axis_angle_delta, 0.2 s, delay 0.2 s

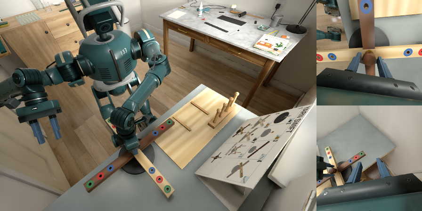R 434 -332 255, 68 -12 -72, -18 -98 -1, 43. L 527 -90 102, 0 0 -100, 100 -7 0, 46. Base. Camera 849 -111 716, -58 27 -77, 48 88 -5

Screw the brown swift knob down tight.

right position: 0.0 0.0 0.0
left position: 0.0 0.0 0.0; rotation: 0.01 -0.03 -1.00 0.9; gripper: 2.9
